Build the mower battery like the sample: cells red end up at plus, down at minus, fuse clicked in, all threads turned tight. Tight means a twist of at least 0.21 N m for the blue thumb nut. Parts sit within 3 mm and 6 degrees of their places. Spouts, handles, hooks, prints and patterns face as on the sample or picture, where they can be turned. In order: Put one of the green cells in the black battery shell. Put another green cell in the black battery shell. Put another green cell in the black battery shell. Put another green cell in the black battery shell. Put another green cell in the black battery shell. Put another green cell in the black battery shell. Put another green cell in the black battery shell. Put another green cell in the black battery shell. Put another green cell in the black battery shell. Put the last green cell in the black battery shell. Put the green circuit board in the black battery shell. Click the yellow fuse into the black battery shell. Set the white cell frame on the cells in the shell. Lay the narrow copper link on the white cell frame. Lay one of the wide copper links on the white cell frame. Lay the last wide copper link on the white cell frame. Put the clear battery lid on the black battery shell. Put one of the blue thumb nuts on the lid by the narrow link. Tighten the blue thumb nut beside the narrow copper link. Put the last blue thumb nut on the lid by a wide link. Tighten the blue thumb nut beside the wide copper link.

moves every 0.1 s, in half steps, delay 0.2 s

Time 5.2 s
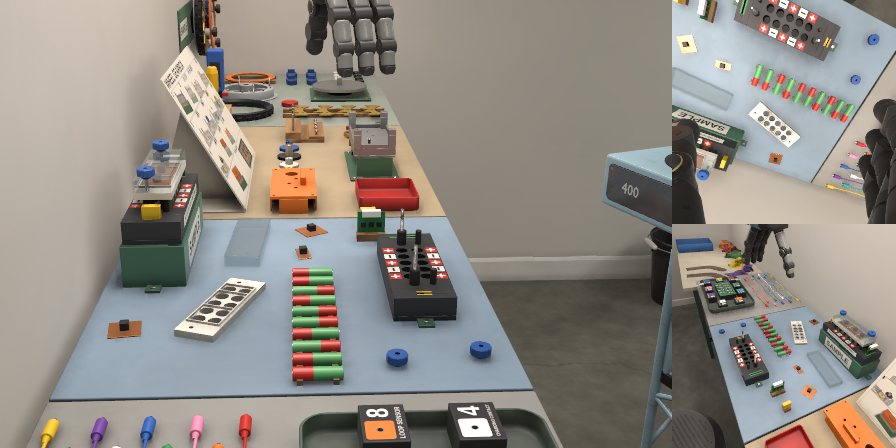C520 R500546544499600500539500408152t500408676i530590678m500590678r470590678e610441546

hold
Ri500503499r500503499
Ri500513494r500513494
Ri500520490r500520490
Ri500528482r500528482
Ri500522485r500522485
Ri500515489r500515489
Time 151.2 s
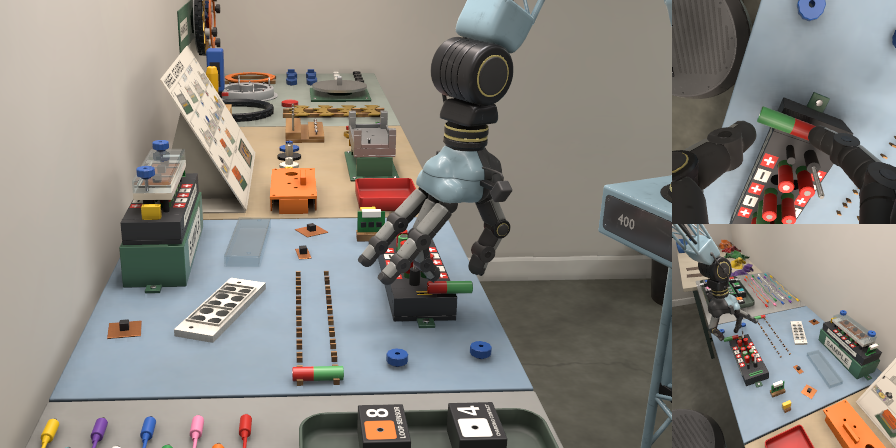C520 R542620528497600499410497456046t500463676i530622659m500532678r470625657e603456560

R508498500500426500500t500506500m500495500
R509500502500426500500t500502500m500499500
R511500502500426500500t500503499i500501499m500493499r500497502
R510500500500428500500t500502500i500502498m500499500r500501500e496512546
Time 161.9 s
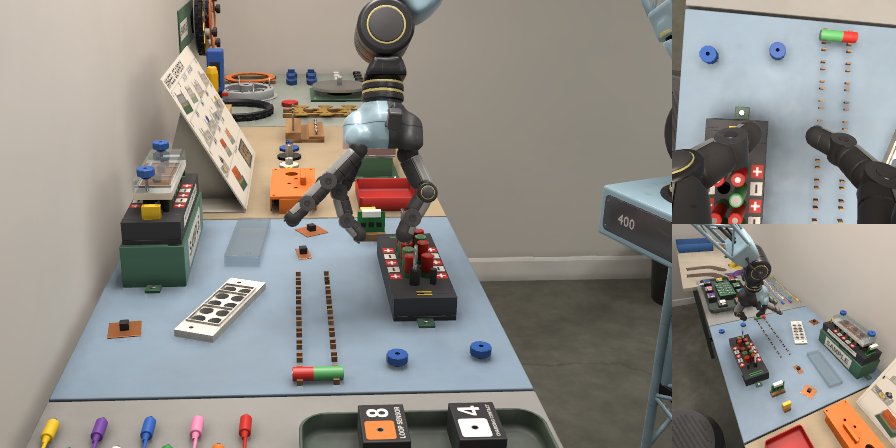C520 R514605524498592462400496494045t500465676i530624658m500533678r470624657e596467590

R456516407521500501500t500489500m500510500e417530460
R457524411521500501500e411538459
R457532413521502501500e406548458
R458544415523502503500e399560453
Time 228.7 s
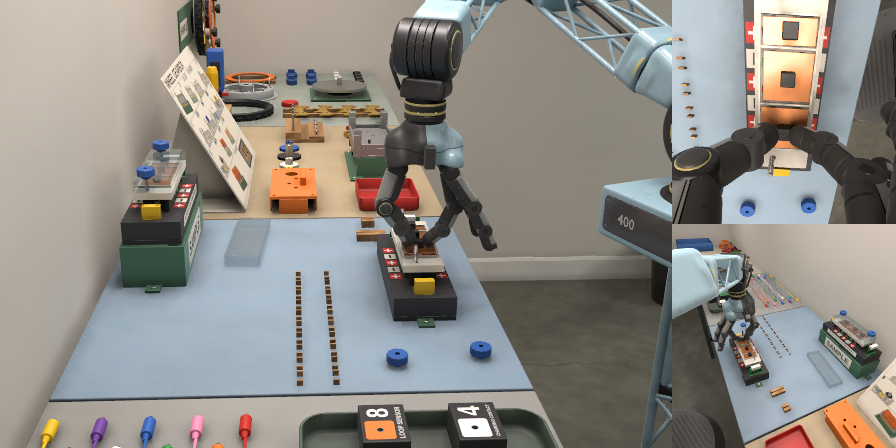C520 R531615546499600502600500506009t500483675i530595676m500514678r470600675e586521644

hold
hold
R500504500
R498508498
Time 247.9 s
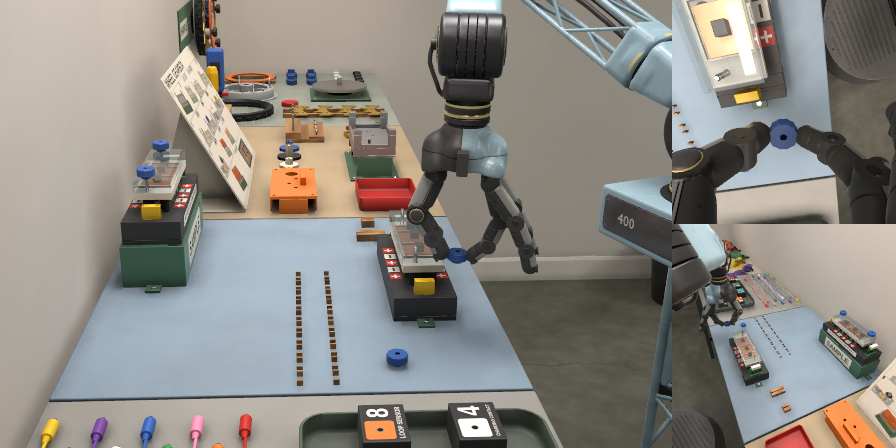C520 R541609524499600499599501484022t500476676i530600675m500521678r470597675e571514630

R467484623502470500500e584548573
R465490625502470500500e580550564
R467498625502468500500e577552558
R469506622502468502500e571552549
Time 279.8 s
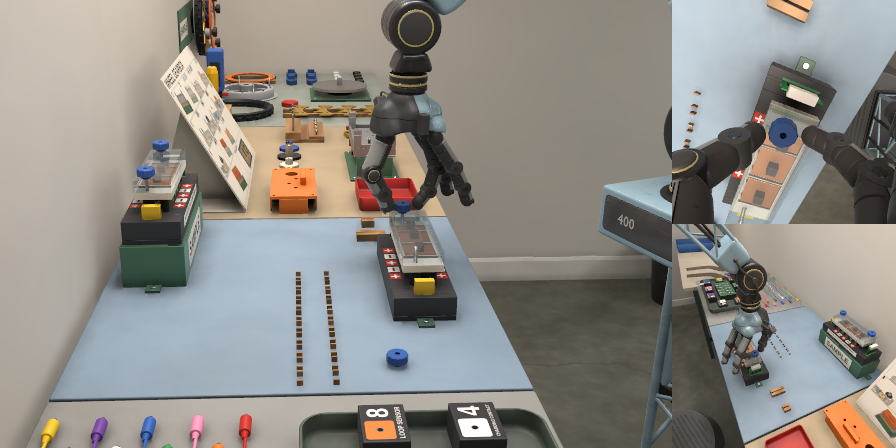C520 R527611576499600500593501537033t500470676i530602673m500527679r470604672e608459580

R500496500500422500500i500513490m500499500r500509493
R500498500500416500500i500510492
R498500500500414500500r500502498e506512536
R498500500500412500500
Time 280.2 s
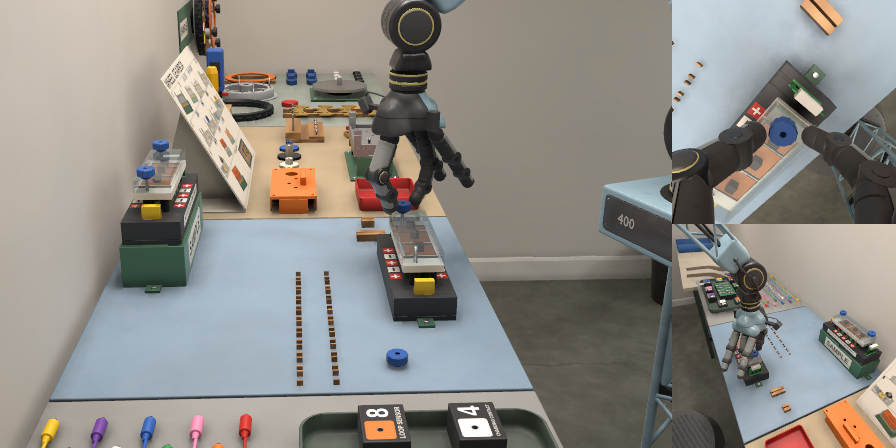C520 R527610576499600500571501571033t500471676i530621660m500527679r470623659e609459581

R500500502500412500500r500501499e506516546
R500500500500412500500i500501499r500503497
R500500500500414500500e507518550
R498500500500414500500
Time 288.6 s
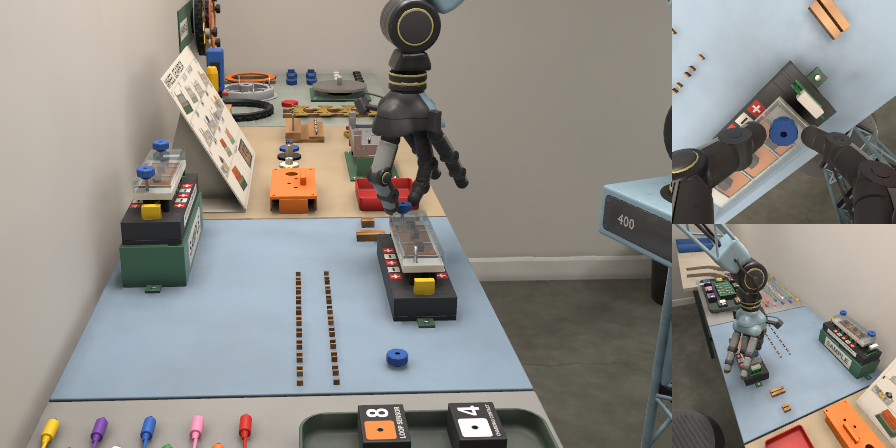C520 R527610576499600500565500576032t500471676i530622660m500527678r470618662e609459582

R498500500500414500500e507516548
R500500500500414500500
R500500500500414500500e510520551
R500500498500414500500
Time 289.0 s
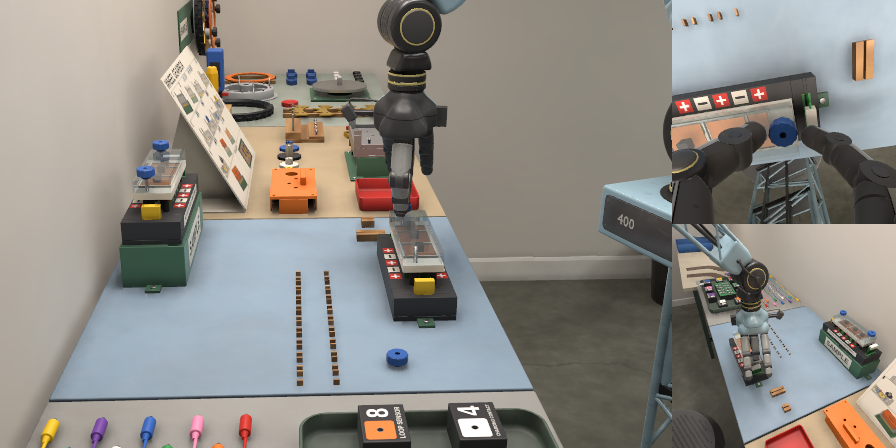C520 R526610576499600500510500600032t500471676i530624657m500527678r470625657e610462590

R500500500500414500500e507526558
R500500500500414500500
R500500500500414500500e507532564
R498500498500414500500
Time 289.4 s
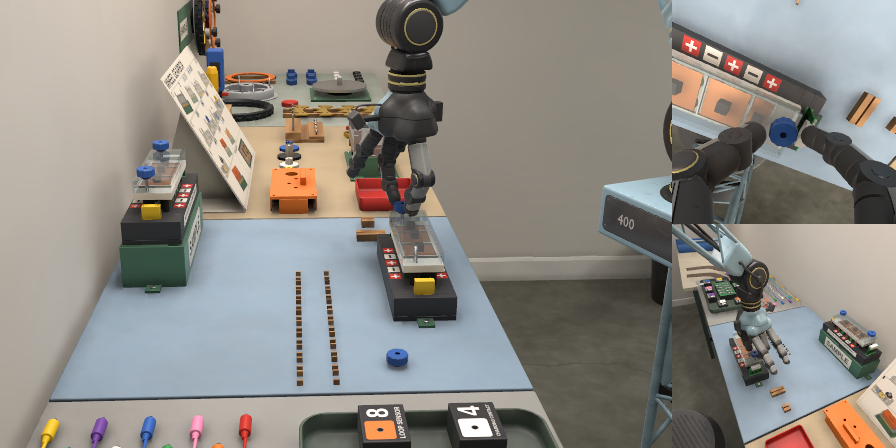C520 R526610576499600500451499587032t500471676i530624657m500527678r470625657e612466600

R498500499500414500500e505540565
R500500500500414500500
R500500500500414500500e505546565
R500500500500414500500
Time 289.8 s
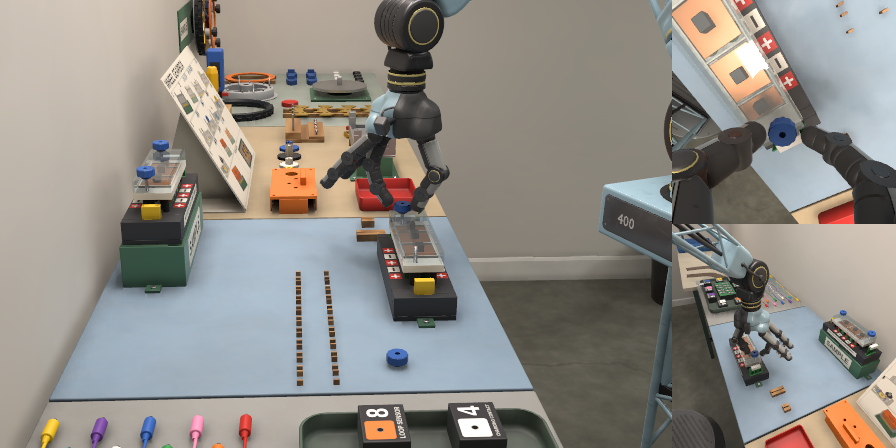C520 R526610576499600500410499544032t500471676i530624657m500527678r470625657e613472612

R500502498500414500500e500552562
R502502498502414498500
R502500498502414500500e497554556
R500500498500414500500
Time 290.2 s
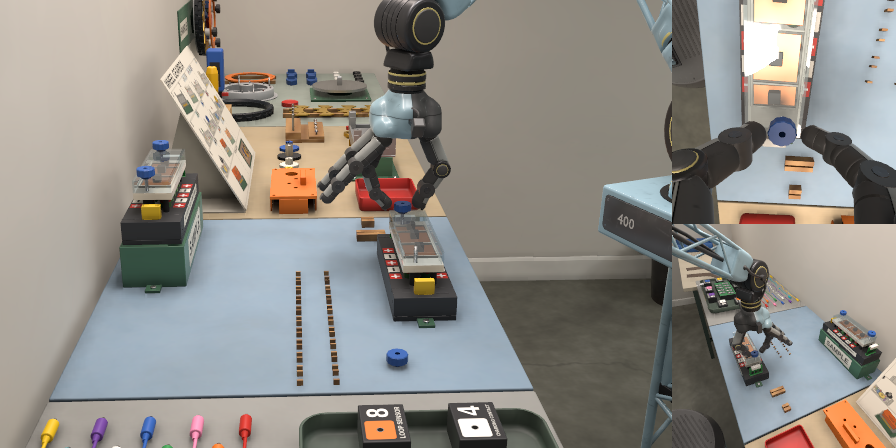C520 R526610576499600500401499485032t500471676i530624657m500527678r470625657e614482625

R500500500500414500500e498558554
R500500500500414500500
R500500498500414500500e496554544
R502500500502414500500
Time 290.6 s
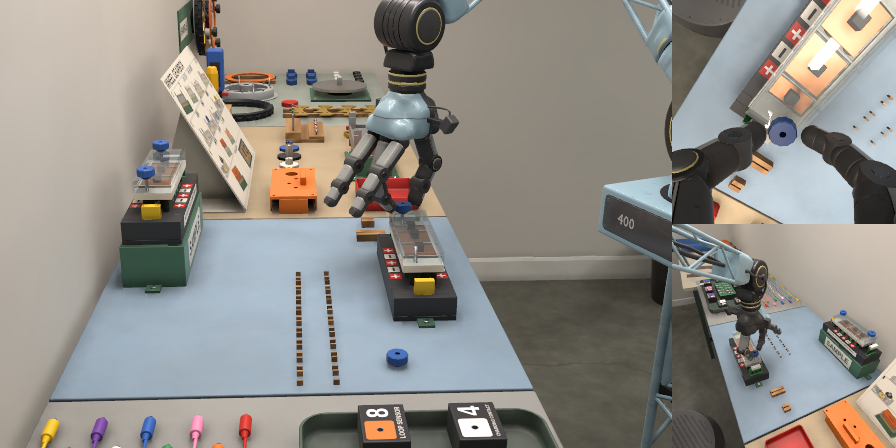C520 R526610576499600500427499431032t500471676i530624657m500527678r470625657e613493636

R500502500502414500500e491556539
R502502500502414498500
R502500500500412498500e492558537
R500500500500412500500
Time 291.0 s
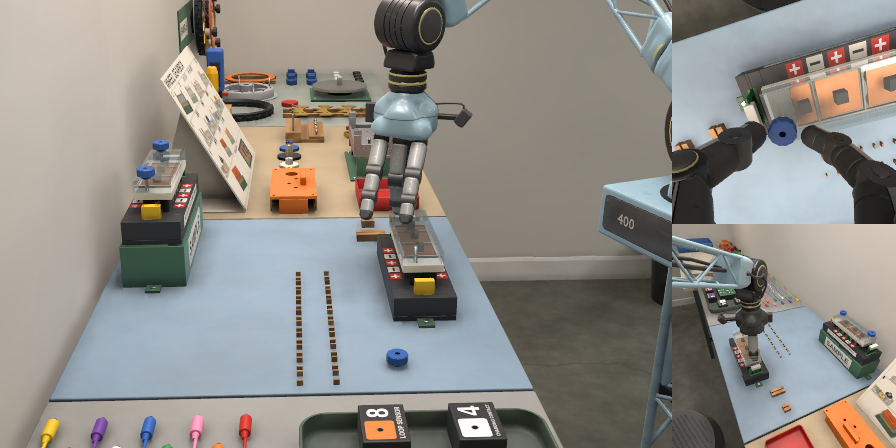C520 R526610575499600500480500402032t500471676i530624657m500527678r470625657e613503644

R500500500500414500500e493554530
R500500500502414500500
R500500500502414500500e492552527
R502502500500414500500
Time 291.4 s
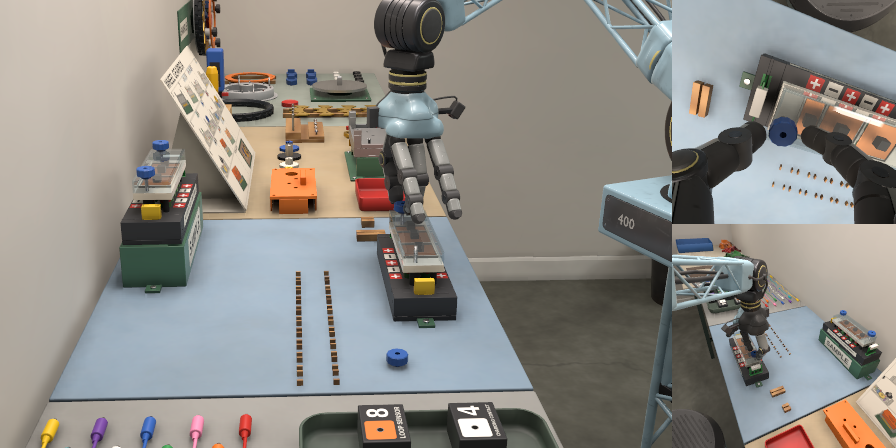C520 R527610576499600500539500408032t500471676i530624657m500527678r470625657e611514651

R502502500500414500500e491554523
R500502500500416500500t500504500m500496500
R500502498502422500500t500505500m500494500
R500502500502440500500t500505500e492532512
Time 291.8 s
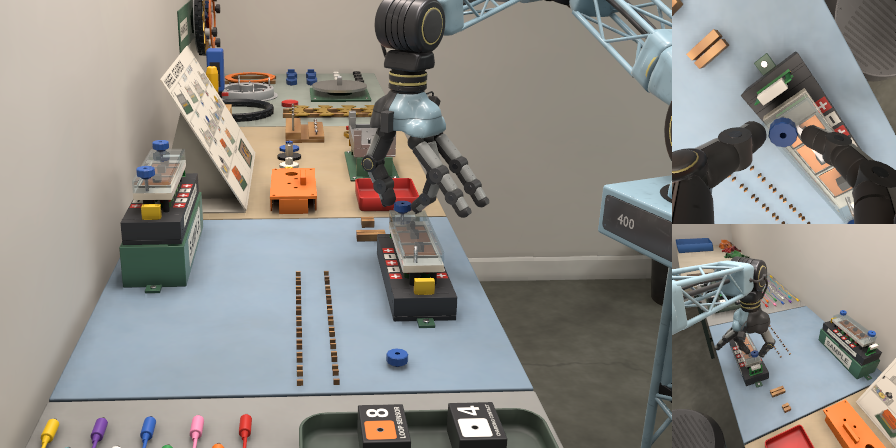C520 R527610576499600500585500447032t500471676i530624657m500527678r470625657e610525656

R500500500500470500500t500505500m500494500
R500500500500508500500t500502499m500496498
R500500500500542500500t500506497i500496504m500490496r500495504
R502500498500566500500t500510496i500493506m500483493r500493506e507462486
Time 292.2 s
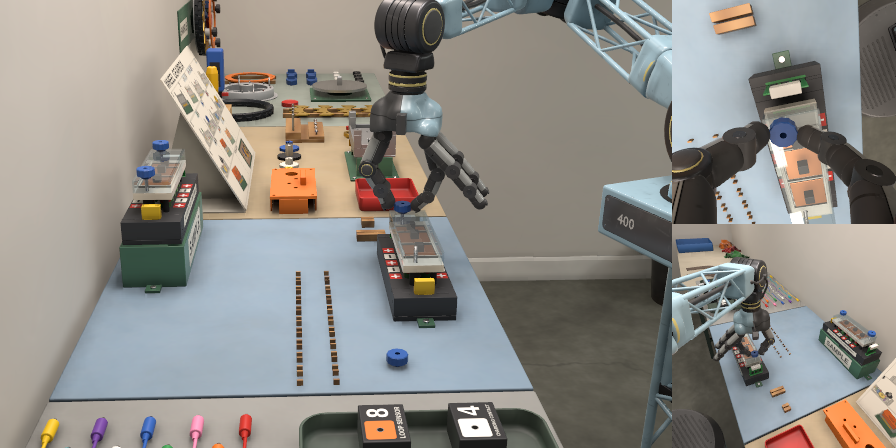C520 R527610576499600500598501478024t500475676i530624657m500522679r470625657e608532658

R500500500500580500500t500512496i500493506m500482493r500493506
R500498500500586500500i500492506r500492506e508456482
R500498498500586500500i500492506r500492506
R500500500498586500500i500492506r500492506e507454478
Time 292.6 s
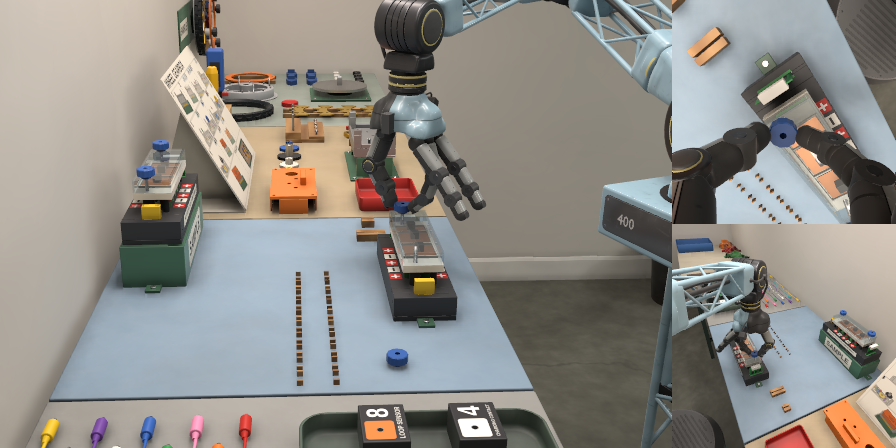C520 R527611576499600500578501437022t500476675i530618663m500521678r470618662e609525655

R500498500500586500500i500492505r500492505e507452478
R500500500500586500500i500492505r500492505
R500500498500586500500i500492505r500492505
R502498500498586500500t500506498i500499501m500491497r500499501e510450471
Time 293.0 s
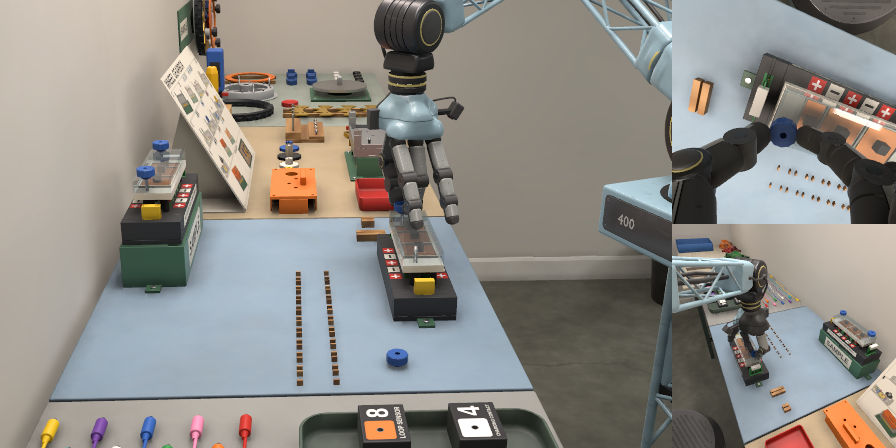C520 R527611576500600501529501404022t500476676i530608669m500521678r470608669e611515651

R502498500498586500500t500501500i500504497m500501500r500505497
R500500500498582500500t500499500e507454470
R498500498500578500500e505454468
R500500498500560500500t500499500m500500499
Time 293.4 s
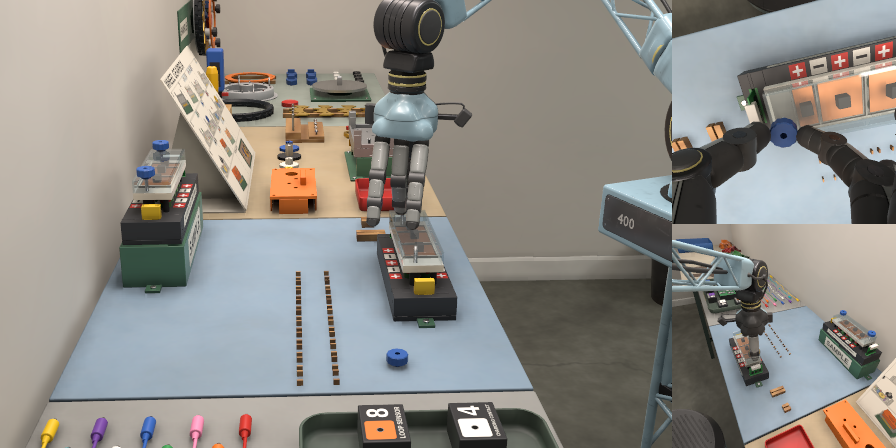C520 R527610576499600500470500405025t500475676i530607670m500523678r470607670e612505645

R500500500500532500500t500499500i500501500m500501500
Rt500497500m500503500
hold
hold
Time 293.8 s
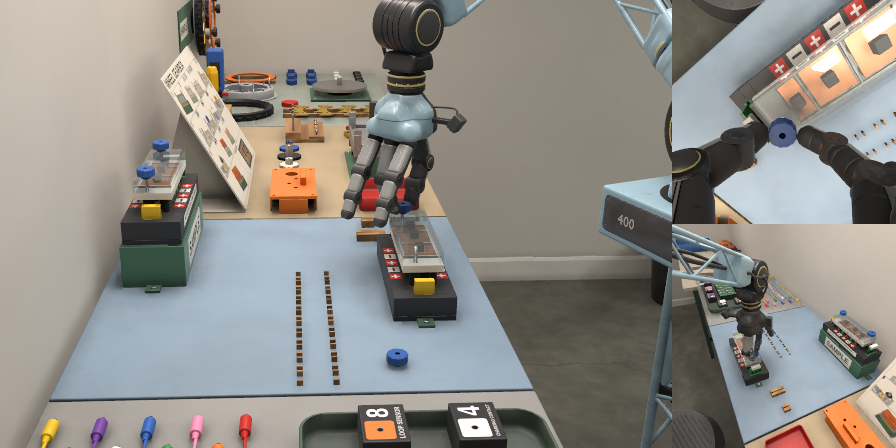C520 R526611575500600500440500420027t500473676i530610668m500523678r470610669e612497639

R500498500500474500500t500500499i500506496m500502500r500506496
R500496500500448500500t500501500i500510492r500510492e500534527
R500498500500430500500i500511492r500511491
R502500500500426500500t500500501i500509493r500509493e496550536
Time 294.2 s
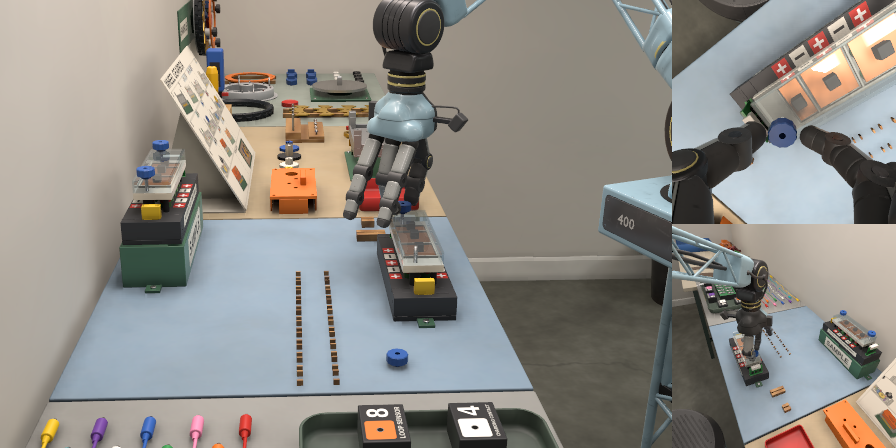C520 R526610575500600500449500414031t500471676i530613667m500526678r470613667e613498640

R502500500500424500500i500506495r500506495
R500500500500424500500i500503497r500503497e495550530
R500502500500424500500i500502498r500501499
R500504498502424500500t500500499r500504496e489548525
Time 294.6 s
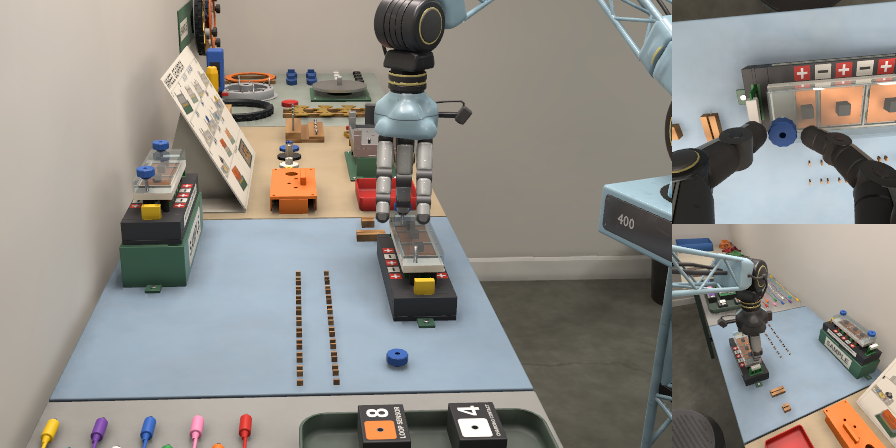C520 R527610576499600500498500400032t500471676i530623659m500526678r470623658e612508647

R500502500502428500500i500505496r500505496
R500502500500436500500r500504496
R500504502495460497500i500502498
R498506502493484495500t500501500m500499500r500501499
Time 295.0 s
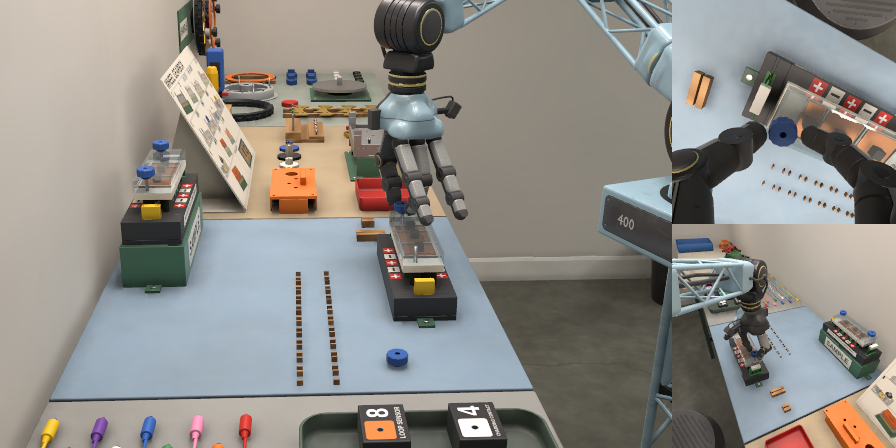C520 R527610576499600500548500412032t500472676i530624658m500526678r470623659e611517652

Rt500504500m500496500
R500502500498502498500
Rt500504500m500496500
Rt500504500m500496500
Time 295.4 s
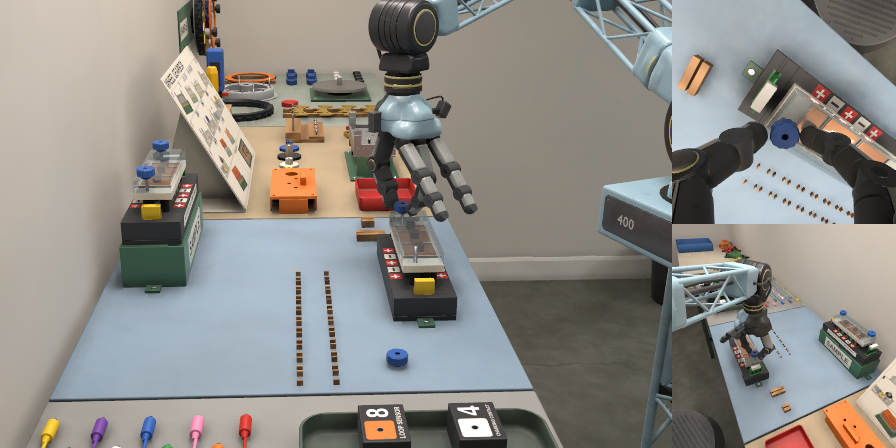C520 R526611576502600497558496419028t500473676i530624657m500525678r470625657e610522654

Rt500501500m500499500
Rt500511496i500497503m500482493r500496503
Rt500522490i500493506m500466483r500493506
R500500500500504500500t500530485i500493506m500455474r500493506e498504502
R500498500500524500500t500529486i500492506m500457475r500492506e502494498
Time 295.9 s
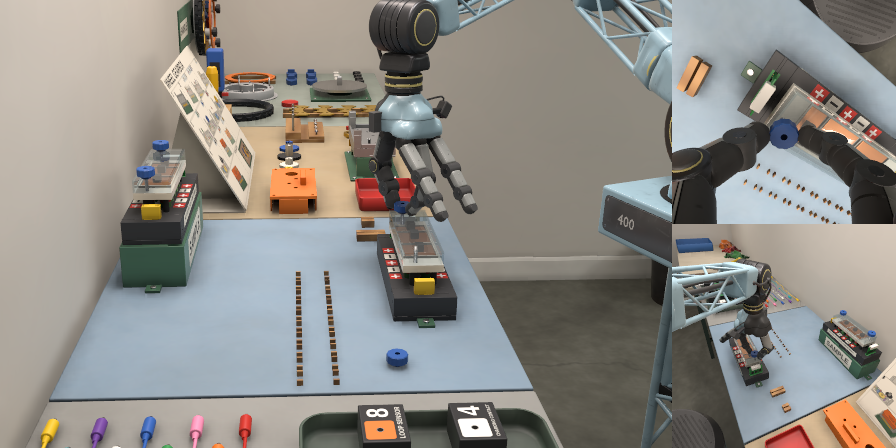C520 R527611576502600496558496418024t500475676i530624657m500522678r470624658e610522654

R500498500500548500500t500529486i500492506m500456475r500492506
R502498500500566500500i500492506r500492506
R502498500500574500500i500492505r500492505e514454480
R500498500500574500500i500492505r500492505
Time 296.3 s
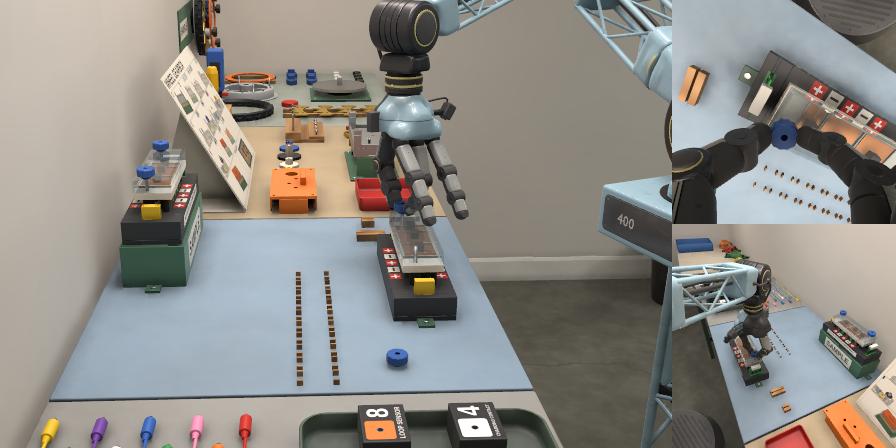C520 R526612576501600496544496410020t500477674i530615665m500521677r470615665e611520654

R500498500500566500500t500529487i500492505r500492505
R502498500500542500500i500492505r500492505
Re505494497
hold
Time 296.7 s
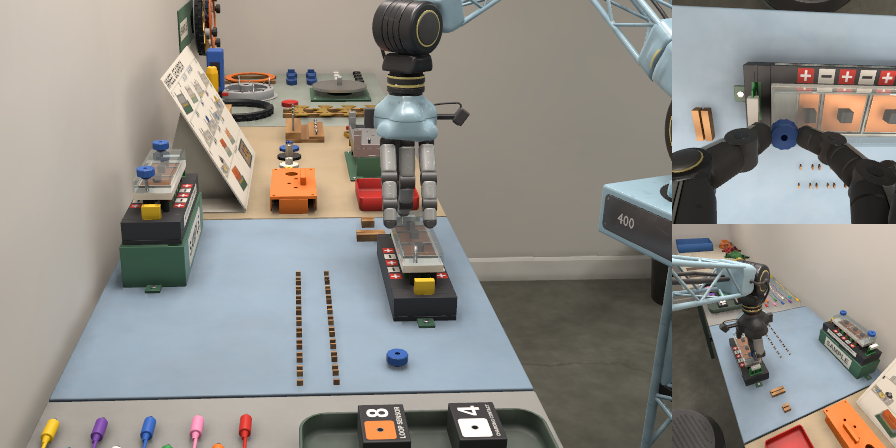C520 R527612576499600496498496400020t500477675i530606671m500521677r470605671e613511649

R500498500
hold
Rt500515494m500476490
Rt500501500m500499500
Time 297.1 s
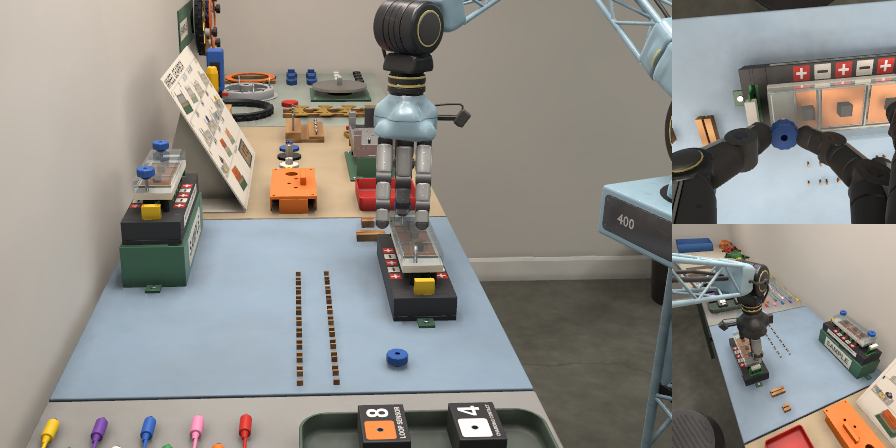C520 R527612576499600496491496400020t500477675i530600675m500521677r470600675e613511649

Rt500499500m500501500
hold
Rt500500499
Rt500499500m500500499
Rt500497500m500502500
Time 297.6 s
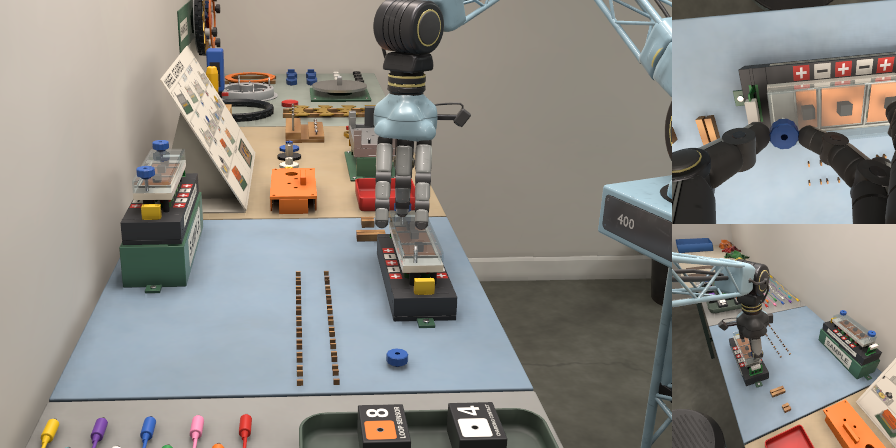C520 R527611576499600496491496401025t500475675i530600675m500523678r470600675e614510649

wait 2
Ri500507496m500502500r500507496
Rt500499500i500514491r500514491
Ri500514491r500519487
Rt500499501i500513491m500501501r500517488
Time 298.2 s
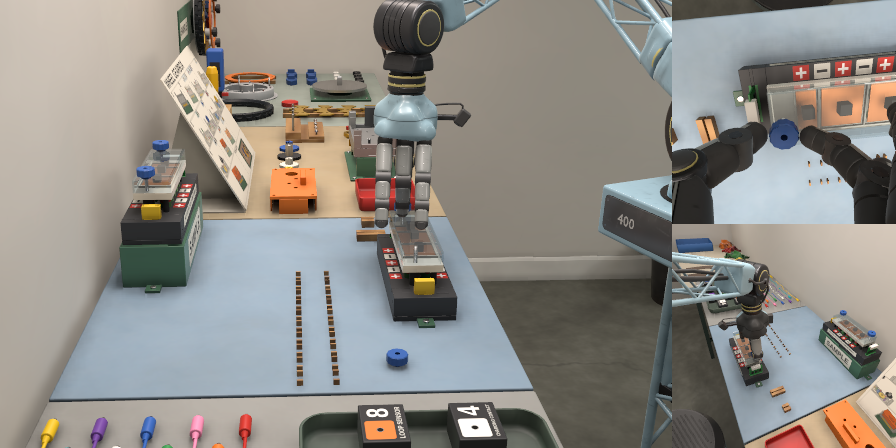C520 R527611576499600496490496401030t500472675i530603673m500526677r470602673e614510649

Rt500499501i500513490m500501501r500512490
Ri500510492r500507494
R500500500500498500500t500499500i500507494
R500500500500482500500r500505496
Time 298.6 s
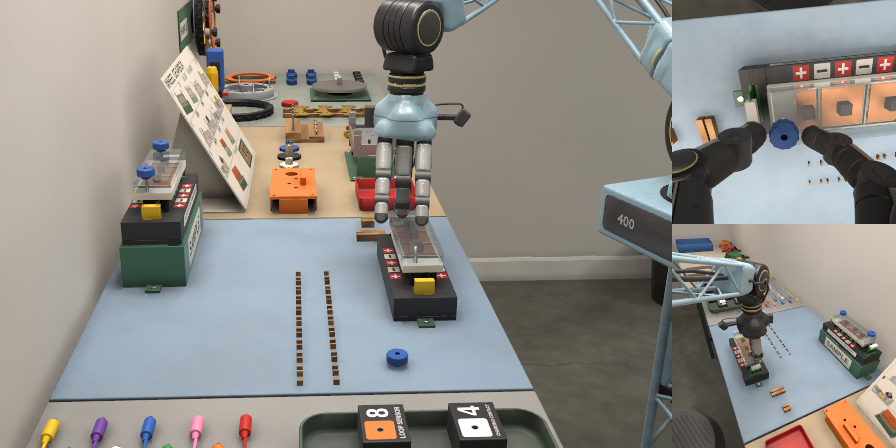C520 R527611576499600496490496401033t500471676i530620661m500527678r470621660e614510649

R500500500500466500500t500502500m500498500
R500500500500472500500t500505500i500501499m500494500r500504496
hold
Rt500505500m500494500
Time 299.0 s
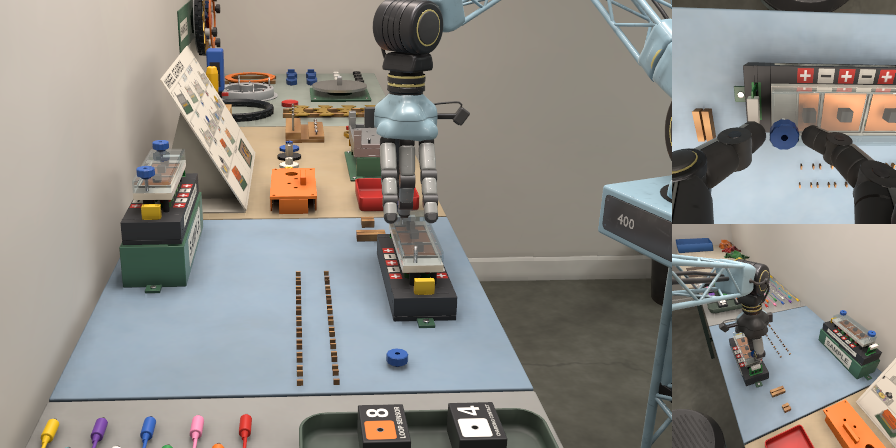C520 R527611576500600496505496400032t500471676i530624658m500527678r470624658e613512650

Rt500505500m500499500
R500500500t500505498i500501499m500491497r500499501
Rt500516493i500498502m500473488r500495505
Rt500527487i500494505m500457477r500493506
R500500500500502500500t500530485i500491507m500454473r500493506
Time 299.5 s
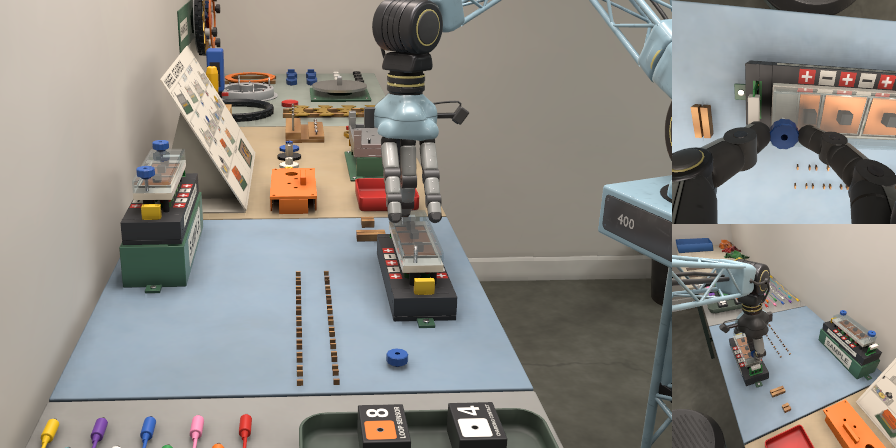C520 R527611576500600496507496400024t500476676i530623658m500523679r470624657e613513650

R500498500500514500500i500491507r500492506e504496499
R500498500500530500500i500493505r500492506
R500498500500538500500t500529486r500492506
R500498500500538500500i500499501r500492505
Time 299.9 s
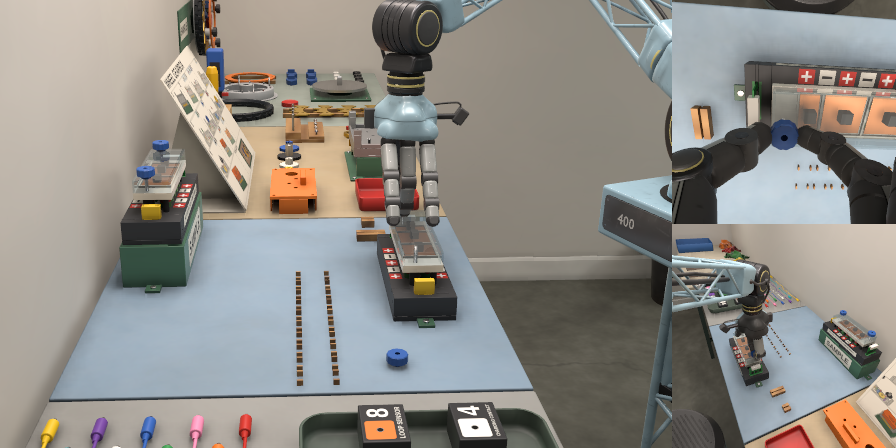C520 R527612576500600496503496400020t500478675i530612668m500521678r470617663e613513650

R500498500500526500500r500492505e505484493
hold
Rr500493504
hold
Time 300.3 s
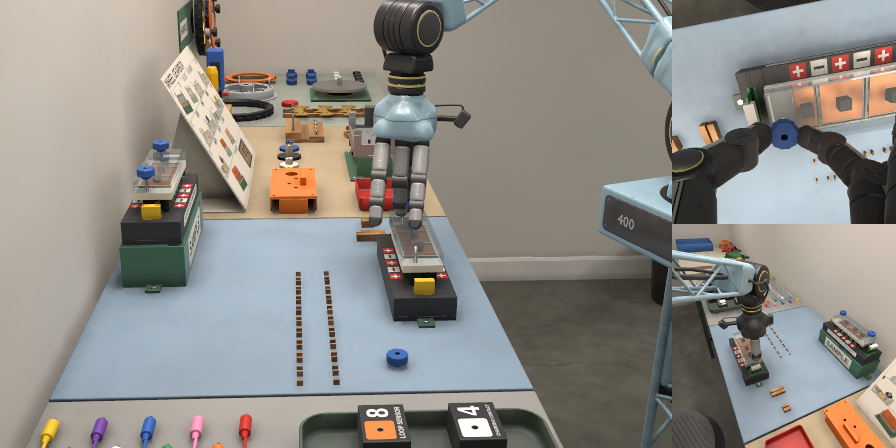C520 R526612576499600496481495402020t500477675i530607671m500521678r470607670e614508648

hold
Rr500496502
hold
R502496498
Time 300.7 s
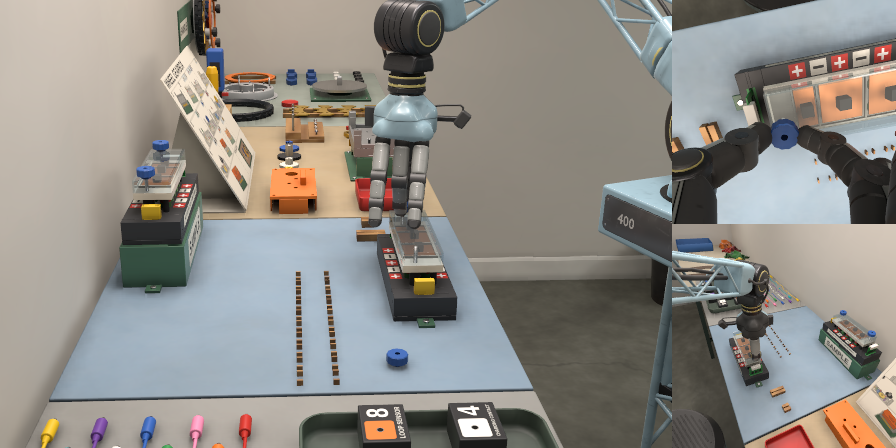C520 R526612576499600495481495402020t500477675i530608670m500521678r470599675e614509648

hold
Rr500498501
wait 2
Rt500515494m500475489
Rt500499500m500499500r500501500
Rm500501500
hold
Rt500500499
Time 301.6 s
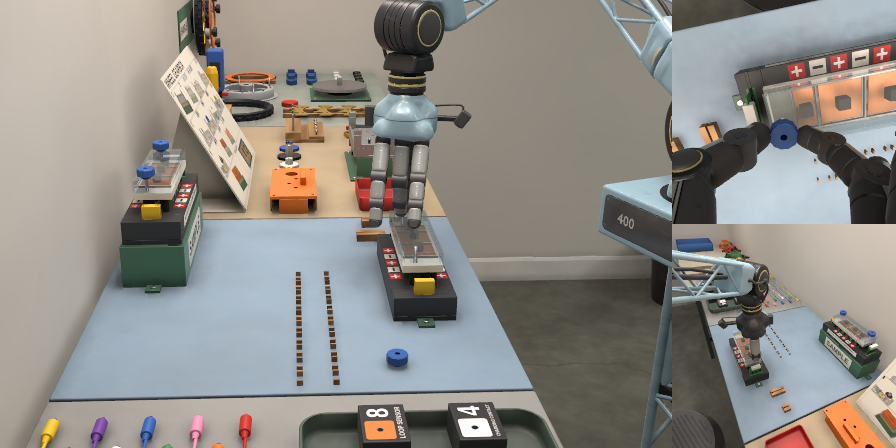C520 R527611576499600495480495402023t500475675i530608670m500522678r470597676e614509648

Rm500500499
Rt500497500m500503500
Rt500497500m500504500
Rm500503500
Rt500499500i500503498m500502500r500505497
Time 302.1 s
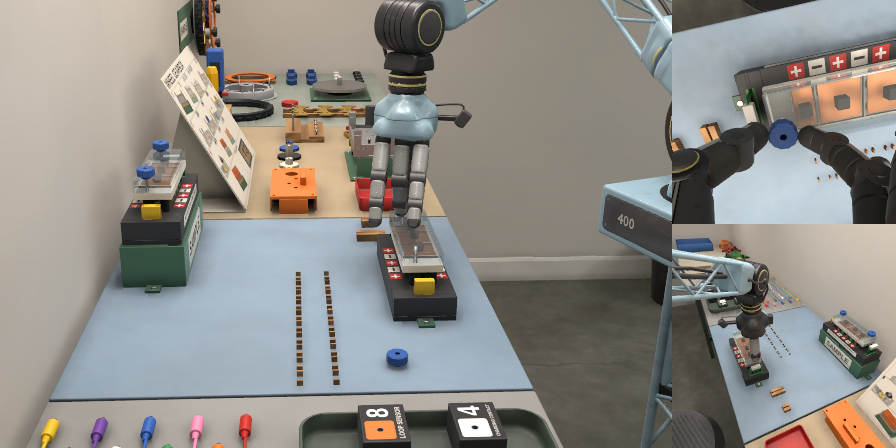C520 R527611576499600496479495402028t500473675i530608670m500524678r470598676e614508648

Ri500509494r500515490
Rt500499500i500508494m500501500r500518488
Rr500519487
Ri500505496r500514490
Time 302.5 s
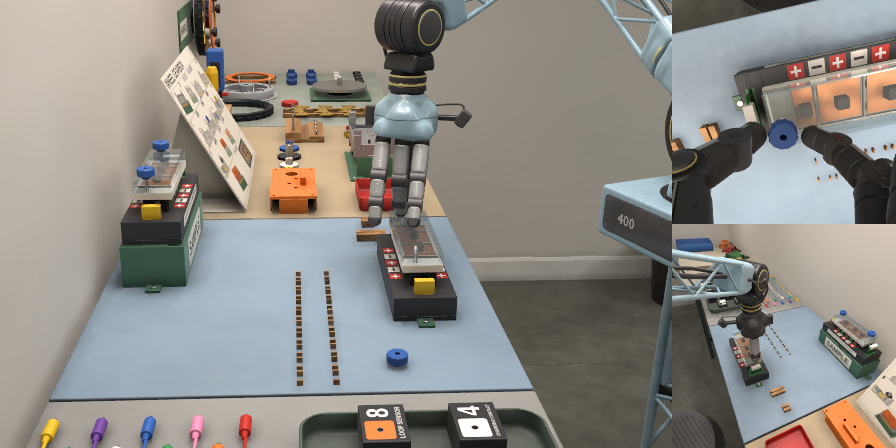C520 R527611576499600496479495402032t500471675i530613667m500527678r470606671e614508648

Ri500505496r500509493
hold
Ri500505496r500502498
Ri500505496
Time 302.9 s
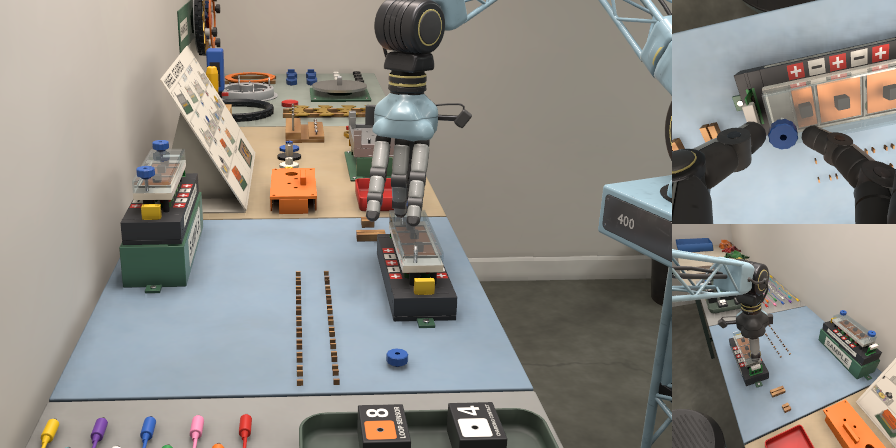C520 R527611576499600496479495402034t500471675i530616664m500527678r470623659e614508648

R500500500i500505496r500501499
Ri500505495r500503497
Ri500504496
Ri500504496r500503497
R500500500r500503497
R500498500
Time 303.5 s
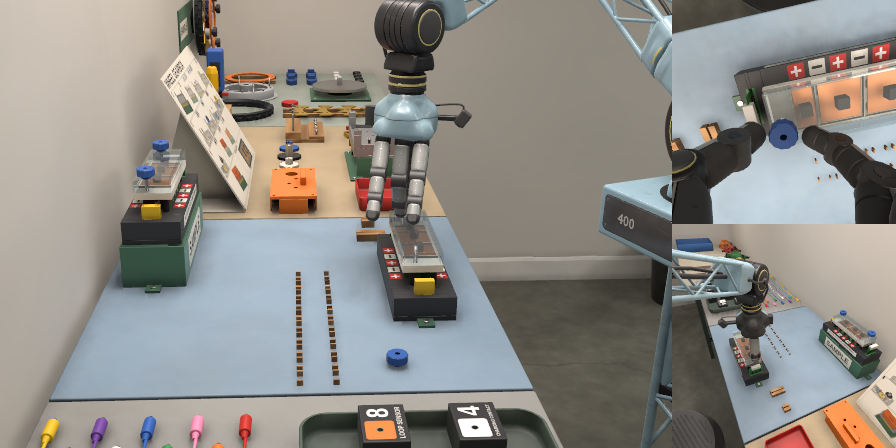C520 R527611576499600496479495402034t500471675i530620661m500527678r470622659e614508648

R500480500
R500462498
R498462484500490502500
R497476462500478500500e478502495
R494484430502458500500e444512490
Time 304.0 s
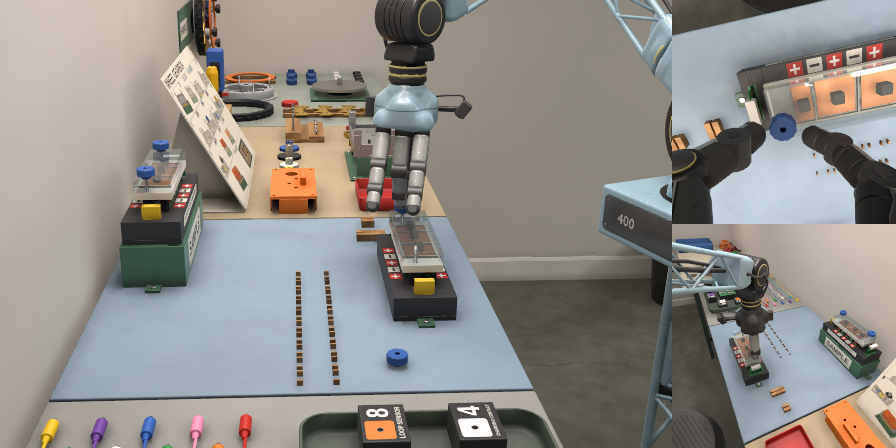C520 R527606576498600496480495402034t500471675i530621660m500527678r470622659e615506647

R490486404502444500500t500497500m500503500e418514482
R489490381502432500500e395514471
R487496374502428500500e383520463
R487504372502428500500e377524454
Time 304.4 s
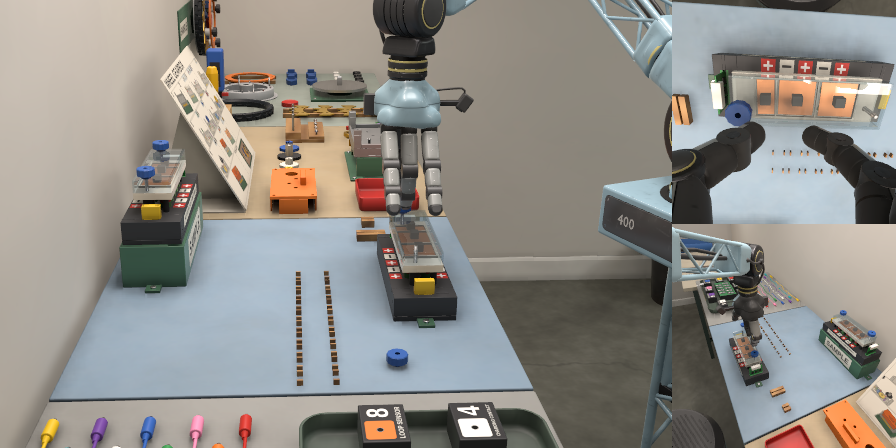C520 R525603561499600496511497401036t500470675i530621660m500528678r470622659e606507645

R489508373500428500500e379528448
R490516375500428502500e382530441
R490522377500430502500e382534435
R488530378500430502500e383540426
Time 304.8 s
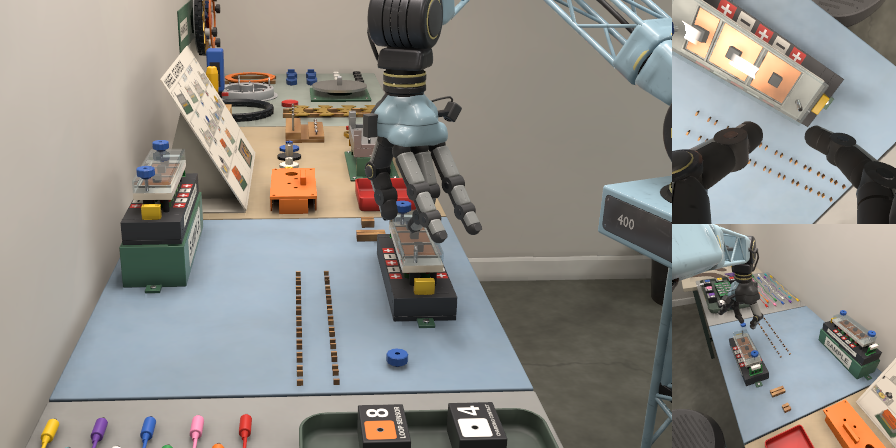C520 R523604535501600498558498418039t500468675i530621660m500530678r470622659e582511636

R489536379500428502500e386546422
R490552385500426502500e393554420
R492564393500426502500e402560420
R492574412498434502500e419564432
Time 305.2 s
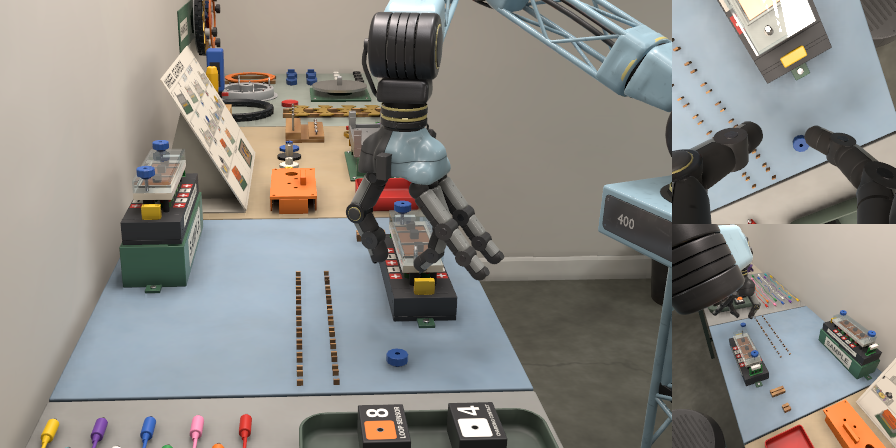C520 R521610511501600500590499457039t500468675i530621660m500530678r470622659e558519621

R495574433498446502500e437560449
R497560462498464502500i500505496
R498540482498480500500
R499518496498492500500
